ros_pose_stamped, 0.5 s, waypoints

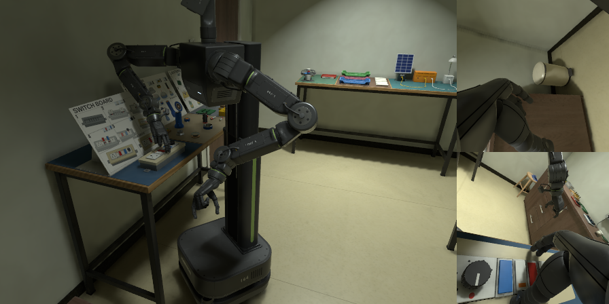R 260 -55 58, 0 0 -100, -6 100 0, 73, tips 12 -3 104, 20 82 106, 6 82 106, -9 33 56, -19 34 49. L 262 378 -28, 9 50 -86, -98 18 0, 43, tips 12 -1 104, 13 -77 105, 6 -37 62, -8 -34 55, -18 -33 50. Base. Camera 605 1152 567, -45 -80 -40, -87 49 -1
right_pose: {position: {x: 0.2601, y: -0.0546, z: 0.0579}, orientation: {x: 0.029, y: -1.000, z: -0.002, w: 0.001}}
right_gripper: {position: 0.0725}
right_thumb: {thumb_x: 0.0125, thumb_y: -0.0034, thumb_z: 0.1044}
right_index: {index_x: 0.0200, index_y: 0.0818, index_z: 0.1055}
right_middle: {middle_x: 0.0056, middle_y: 0.0817, middle_z: 0.1056}
right_ring: {ring_x: -0.0086, ring_y: 0.0335, ring_z: 0.0555}
right_little: {little_x: -0.0185, little_y: 0.0335, little_z: 0.0494}
left_pose: {position: {x: 0.2620, y: 0.3784, z: -0.0279}, orientation: {x: -0.617, y: 0.741, z: 0.169, w: 0.204}}
left_gripper: {position: 0.0432}
left_thumb: {thumb_x: 0.0124, thumb_y: -0.0014, thumb_z: 0.1042}
left_index: {index_x: 0.0127, index_y: -0.0774, index_z: 0.1053}
left_middle: {middle_x: 0.0056, middle_y: -0.0370, middle_z: 0.0619}
left_ring: {ring_x: -0.0080, ring_y: -0.0337, ring_z: 0.0554}
left_little: {little_x: -0.0177, little_y: -0.0325, little_z: 0.0503}
base: {forward: 0.0000, left: 0.0000, turn_left: 0.000}

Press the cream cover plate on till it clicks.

right_pose: {position: {x: 0.2596, y: -0.0545, z: 0.0423}, orientation: {x: 0.028, y: -1.000, z: -0.002, w: 0.001}}
right_gripper: {position: 0.0728}
right_thumb: {thumb_x: 0.0125, thumb_y: -0.0031, thumb_z: 0.1044}
right_index: {index_x: 0.0200, index_y: 0.0817, index_z: 0.1055}
right_middle: {middle_x: 0.0052, middle_y: 0.0825, middle_z: 0.1054}
right_ring: {ring_x: -0.0086, ring_y: 0.0334, ring_z: 0.0556}
right_little: {little_x: -0.0176, little_y: 0.0338, little_z: 0.0489}
left_pose: {position: {x: 0.2613, y: 0.3784, z: -0.0277}, orientation: {x: -0.617, y: 0.741, z: 0.170, w: 0.204}}
left_gripper: {position: 0.0428}
left_thumb: {thumb_x: 0.0124, thumb_y: -0.0013, thumb_z: 0.1041}
left_index: {index_x: 0.0126, index_y: -0.0775, index_z: 0.1053}
left_middle: {middle_x: 0.0057, middle_y: -0.0368, middle_z: 0.0614}
left_ring: {ring_x: -0.0081, ring_y: -0.0340, ring_z: 0.0552}
left_little: {little_x: -0.0180, little_y: -0.0331, little_z: 0.0497}
base: {forward: 0.0001, left: 0.0000, turn_left: 0.000}
